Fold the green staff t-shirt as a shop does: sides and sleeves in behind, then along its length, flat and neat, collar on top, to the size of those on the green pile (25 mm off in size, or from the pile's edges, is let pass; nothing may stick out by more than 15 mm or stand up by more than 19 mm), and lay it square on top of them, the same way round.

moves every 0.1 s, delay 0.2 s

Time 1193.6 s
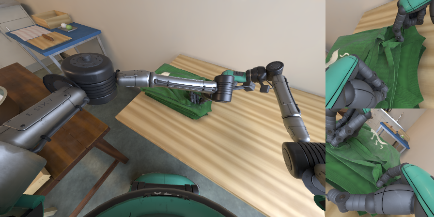C554 R572604360469594514414466539035t588511600i521580625m505541564r490538558l479537555e596578265 L546601333507600504511503401000t513458624i520451625m504451625r487453622l473451609e460543302 E503546

Rt499502500
Rt500498499
Rt500498500 L500500500
R500500500500500501500t500502500
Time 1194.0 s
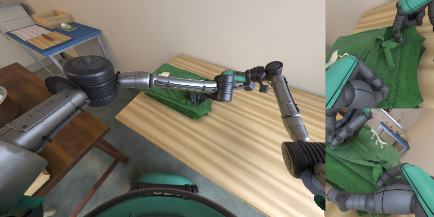C554 R572604360469594514414466539035t589510600i521580625m505541564r490538558l479537555e596578265 L546601334507600504511503401000t513458624i520451625m503451625r487453622l473451609e460543302 E503546

R500501500501500503500 Le500505499
R500502500502500504500t500498500 L500501499
R500503500503500506500t500498500 Le500508499
R499503501503500507500t499501500 Le500510498
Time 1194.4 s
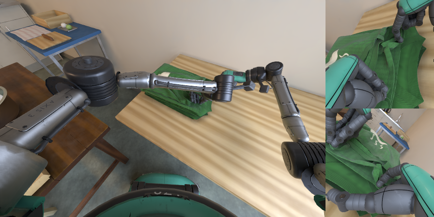C554 R572605360467593515415463539034t589511600i521580625m505541564r490538558l479537555e596578265 L546601334507600504511503401000t513458624i520451625m503451625r487453622l473451609e460544302 E503546

R499504501503500507500t500503500 L500501500
R499503500503500506500t501498499 L500501500e500509498
R500504500502500505500t501498500 L499502500e500511498
R500503500502500504500t499501500 Le500509498
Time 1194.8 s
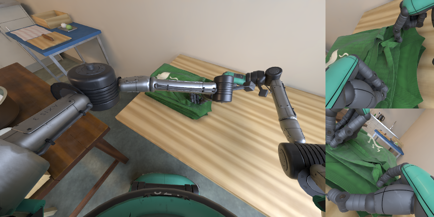C554 R572606360458589519419454537034t589511600i521580625m505541564r490538558l479537555e595580265 L546602334507600504511503401000t513458624i520451625m504451625r487453622l473451609e459548301 E503546

hold
Rt500498500
Rt500498500 L500501500
Rt500502500
